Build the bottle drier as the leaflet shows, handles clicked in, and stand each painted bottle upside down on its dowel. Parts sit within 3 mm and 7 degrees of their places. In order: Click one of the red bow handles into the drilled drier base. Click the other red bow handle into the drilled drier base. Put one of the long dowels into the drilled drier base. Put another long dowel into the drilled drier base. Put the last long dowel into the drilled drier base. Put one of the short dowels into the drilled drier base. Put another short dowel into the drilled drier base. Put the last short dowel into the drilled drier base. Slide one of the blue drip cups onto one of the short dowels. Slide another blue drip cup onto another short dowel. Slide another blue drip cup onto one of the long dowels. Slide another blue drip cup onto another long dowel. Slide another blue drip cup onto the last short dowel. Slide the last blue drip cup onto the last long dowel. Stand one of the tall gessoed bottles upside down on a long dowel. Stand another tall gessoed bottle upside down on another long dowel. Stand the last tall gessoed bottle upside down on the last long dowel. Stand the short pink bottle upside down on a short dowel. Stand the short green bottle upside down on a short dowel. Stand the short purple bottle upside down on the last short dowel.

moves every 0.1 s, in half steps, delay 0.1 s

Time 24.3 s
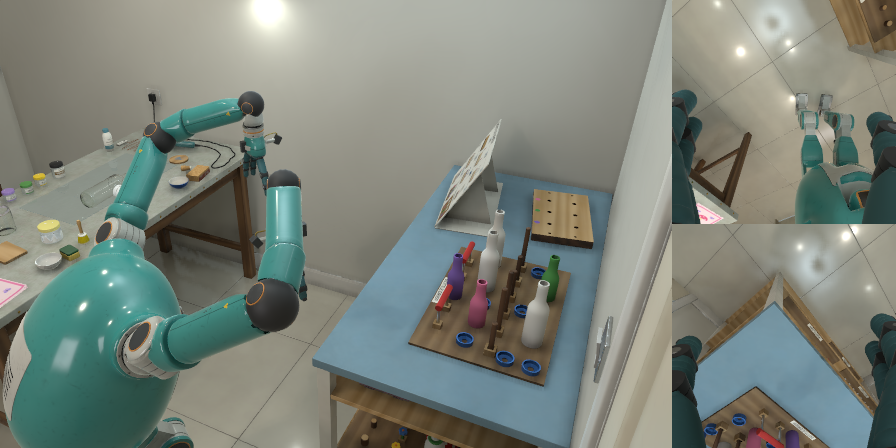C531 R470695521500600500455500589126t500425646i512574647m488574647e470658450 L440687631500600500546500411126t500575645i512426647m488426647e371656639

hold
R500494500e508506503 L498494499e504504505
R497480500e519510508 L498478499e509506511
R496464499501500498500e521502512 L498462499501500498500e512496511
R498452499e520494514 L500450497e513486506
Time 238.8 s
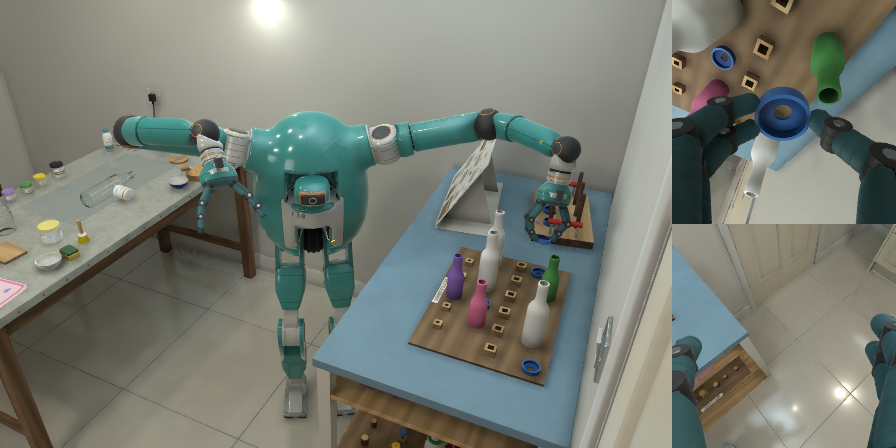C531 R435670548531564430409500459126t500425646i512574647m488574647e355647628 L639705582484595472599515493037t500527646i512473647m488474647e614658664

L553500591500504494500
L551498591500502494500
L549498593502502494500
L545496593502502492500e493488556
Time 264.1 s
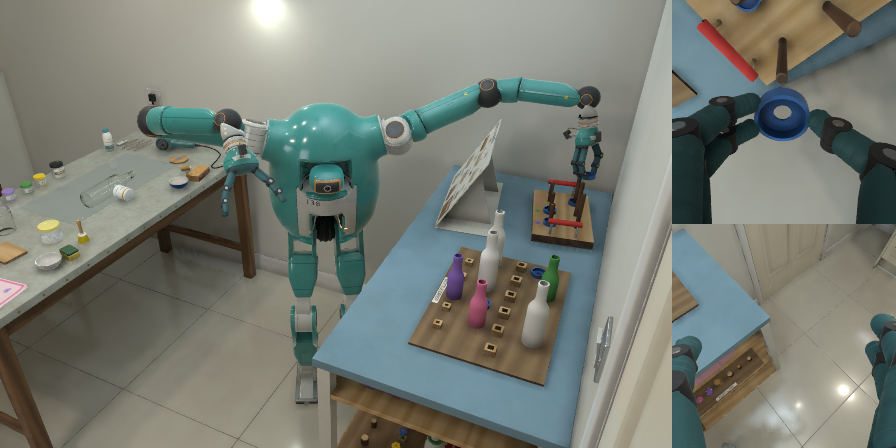C531 R446670567531564430409500459126t500425646i512574647m488574647e367647647 L698698663514597480585499553036t500527645i512474647m488473647e622648705

L500536496502502506500
L502546496502500504500
L502546498502500502500
L500544500502500502500
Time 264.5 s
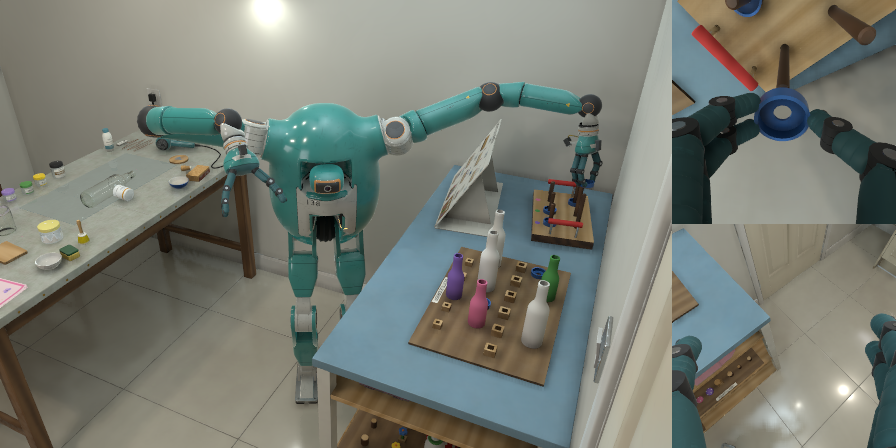C531 R446670567531564430409500459126t500425646i512574647m488574647e367647647 L698706662510598481585501553036t500527645i512474647m488473647e623650703

L498544500
L500550500
L500554502496500498500
L500558502492500496500
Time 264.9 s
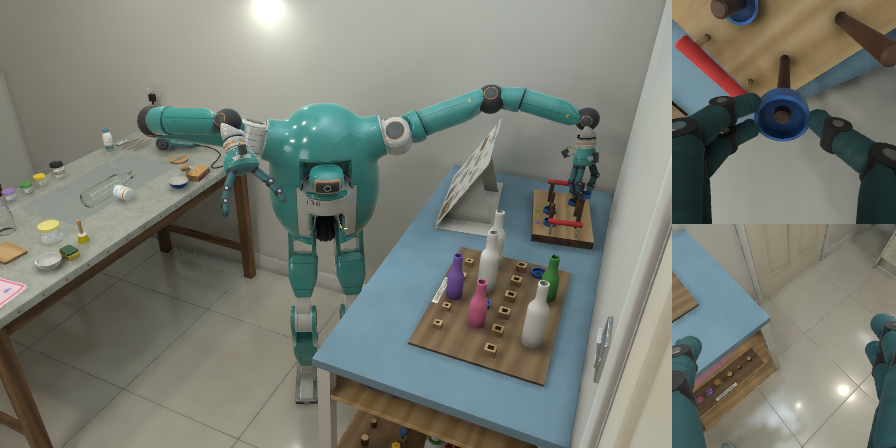C531 R446670567531564430409500459126t500425646i512574647m488574647e367647647 L698715662509598481585502553036t500527645i512474647m488473647e624652702

L498558504490500493500
L496560504487500491500
L498560506485500489500
L500560506487500491500e501508514
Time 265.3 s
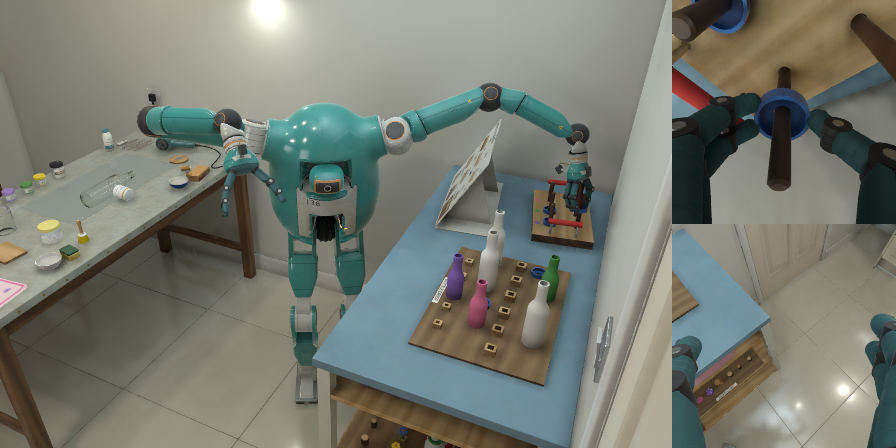C531 R446670567531564430409500459126t500425646i512574647m488574647e367647647 L697730662515595472585502552036t500527645i512475647m488473647e623651705

L500558504492500494500
L498548500
L500536502
L500518502500500500500
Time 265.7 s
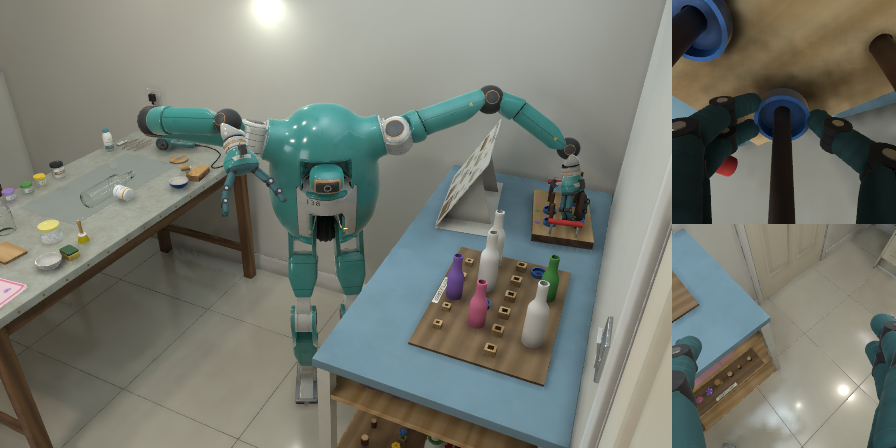C531 R446670567531564430409500459126t500425646i512574647m488574647e367647647 L697742663518593467585501552036t500527645i512474647m488473647e624654706

hold
L500500502
hold
Lt500495499i500503499m500505499
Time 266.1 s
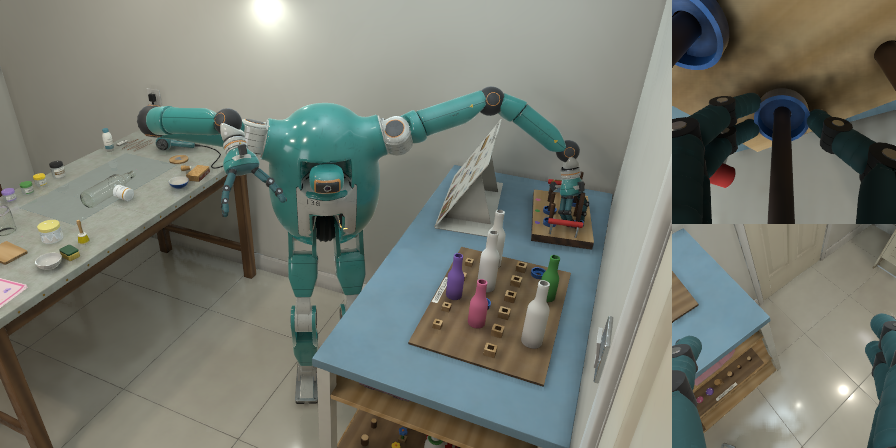C531 R446670567531564430409500459126t500425646i512574647m488574647e367647647 L697743663518593467585502552036t500527645i512474647m488473647e625655705

Lt500498500i500501500m500502500
Lt500501500i500499500m500499500
Lt500502500i500498500m500498500
Lt500503500i500496500m500497500
Lt500504500i500495500m500496500
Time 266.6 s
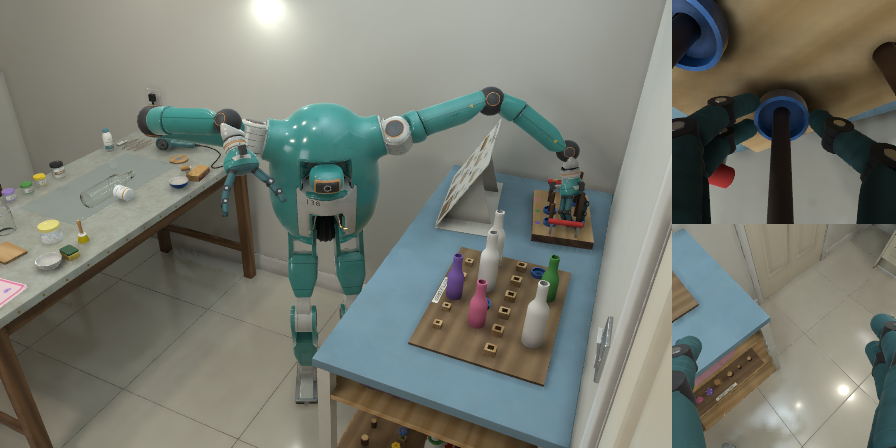C531 R446670567531564430409500459126t500425646i512574647m488574647e367647647 L697743663518593467585501552039t500528646i512473647m488471647e625655705

Lt500507500i500492500m500494500
hold
Li500496499
hold
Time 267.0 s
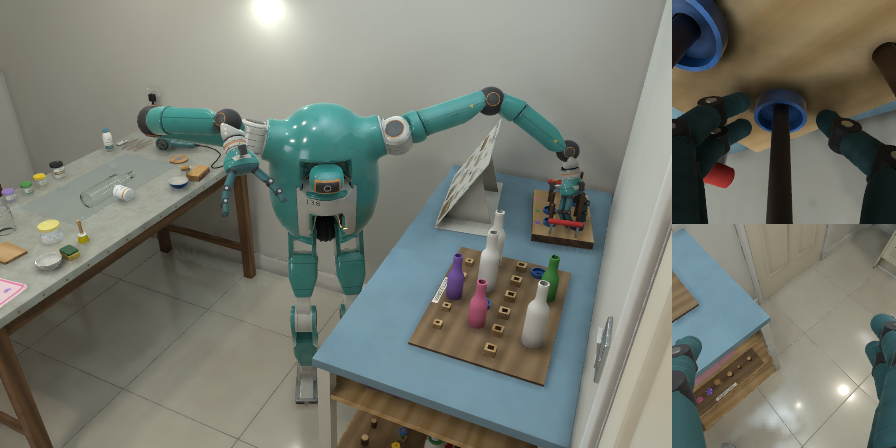C531 R446670567531564430409500459126t500425646i512574647m488574647e367647647 L697743663518593467585501552052t500535646i512466647m488466647e624655705

L500496498t500501500
L500476496
L500454494500502500500t500501500i500499500
L501438490504516496500
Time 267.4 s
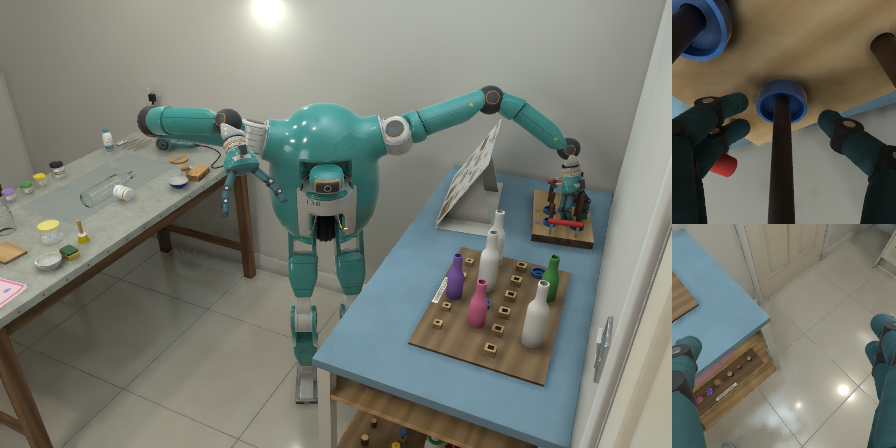C531 R446670567531564430409500459126t500425646i512574647m488574647e367647647 L697740662518593467585501552054t500536646i512465646m488465647e624654705

L499428484508532493500
L496434474515548491500
L492446465517560491500
L487466459517564491500
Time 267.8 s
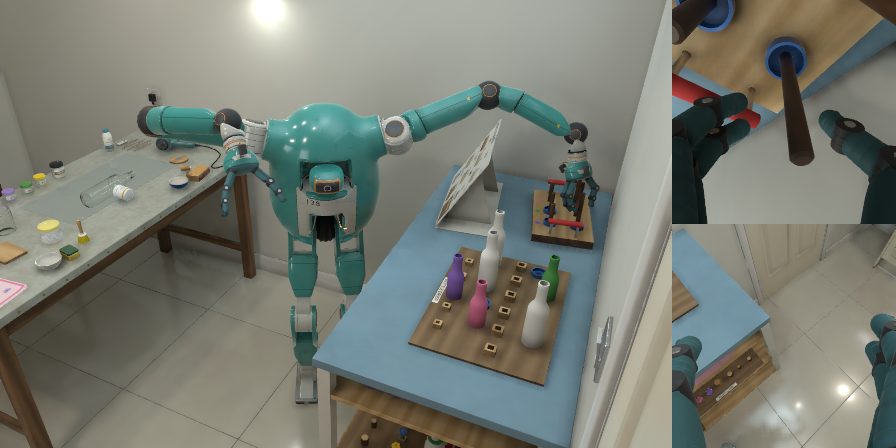C531 R446670567531564430409500459126t500425646i512574647m488574647e367647647 L697725658515594470596493526054t500536646i512464646m488465647e623651707

L483480455515564491500
L479490451512564493500
L475498448512566495500
L471506446510568495500
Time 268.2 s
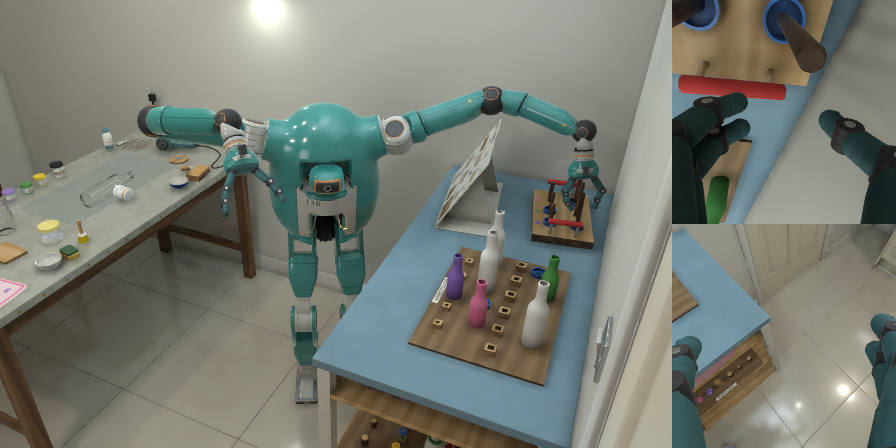C531 R446670567531564430409500459126t500425646i512574647m488574647e367647647 L693721649508597475596486476055t500536646i512464646m488465647e624653702

L467510444510566497500
L463512444508566497500
L460516439506566496500
L456516437506566496500
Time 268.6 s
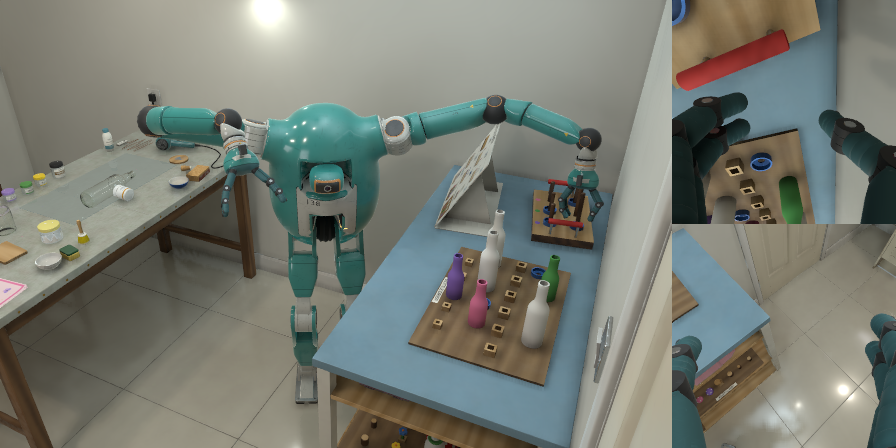C531 R446670567531564430409500459126t500425646i512574647m488574647e367647647 L685723636499598480571487431055t500536646i512464646m488465647e626658693

L450516435506568498500
L444516432504568498500
L438514428502566498500
L431508426502564498500e495506460
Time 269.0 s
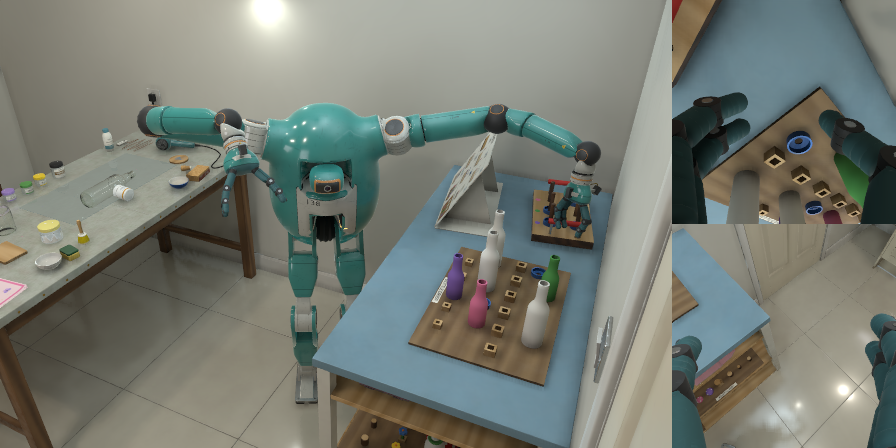C531 R446670567531564430409500459126t500425646i512574647m488574647e367647647 L673727622493599486527489404055t500536646i512464646m488465647e626662685

L423504425502562498500e493502455
L420498427502558498500
L418498431502552498500
L418486431500548496500
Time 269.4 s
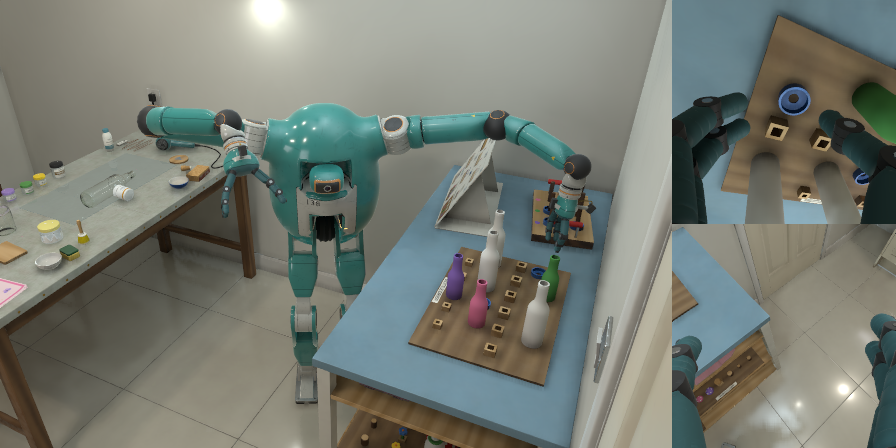C531 R446671567531565430409500459126t500425646i512574647m488574647e367647647 L659728608489599492487490401055t500536646i512464646m488465647e625664675

L418484435502544496500
L414482437504542496500
L414480437504540496500
R500500500 L414476439504538496500
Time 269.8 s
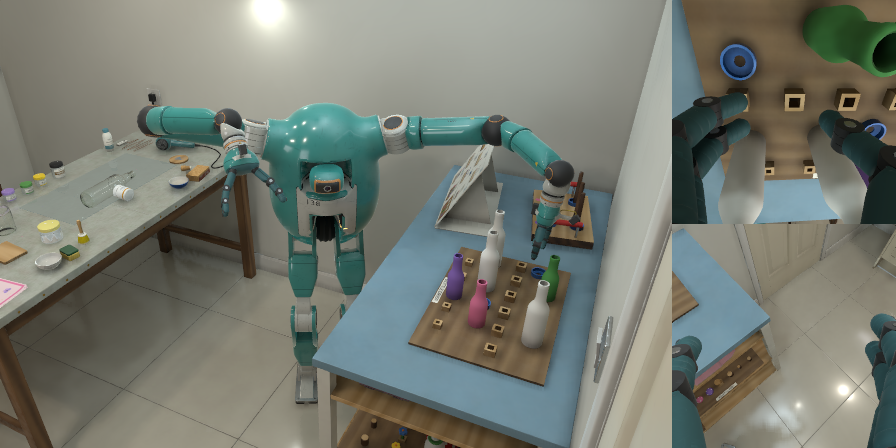C531 R446670567531564430409500459126t500425646i512574647m488574647e367647647 L638723592491600498450494414055t500536646i512464646m488465647e622664665

L414474441504538496500
L414474441504538496500
L413476442504538496500
L413478444504540498500e450490435
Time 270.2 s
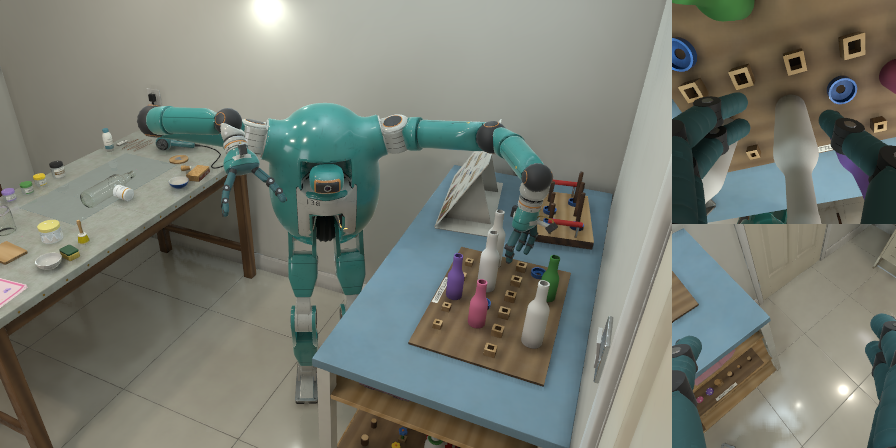C531 R446670567531564430409500459126t500425646i512574647m488574647e367647647 L619718578494600503427498432055t500536646i512464646m488465647e615664652

L415480447506544498500
L429486455506546498500
L446496467506544500500
L469506480504538502500
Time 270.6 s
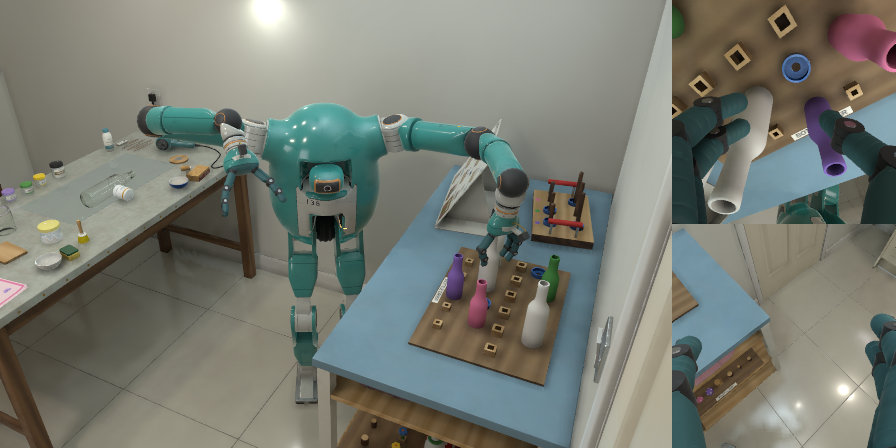C531 R446670567531564430409500459126t500425646i512574647m488574647e367647647 L602714568497600509408501460055t500536646i512464646m488465647e603663638

L487516491504528504500
L496536498502516502500
L498554500
L502568500
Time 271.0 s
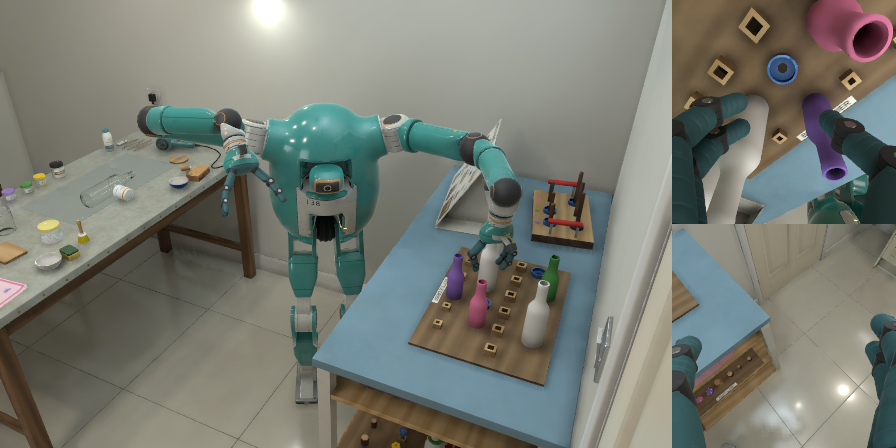C531 R446670567531564430409500459126t500425646i512574647m488574647e367647647 L599720566498599512403500477055t500536646i512464646m488465647e598666633

L500570500
L500558500
L500540500
L500522500
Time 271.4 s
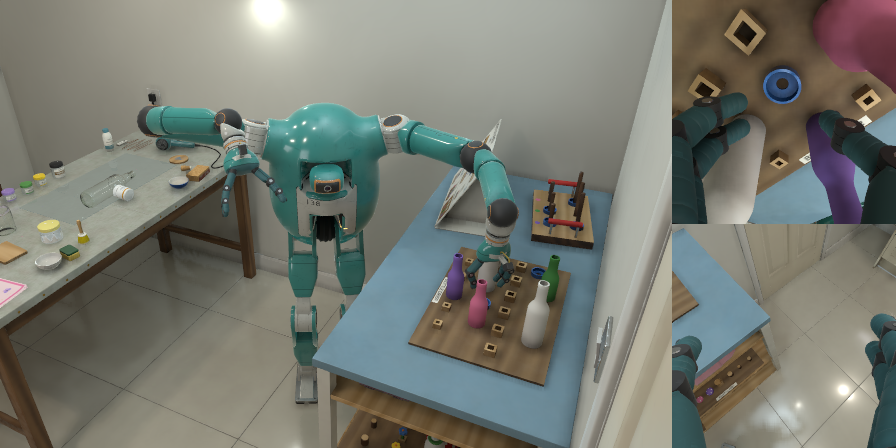C531 R446670567531564430409500459126t500425646i512574647m488574647e367647647 L600733566498599512403501477055t500536646i512464646m488465647e600672633

L500510500
hold
hold
hold
L500520506500500502500
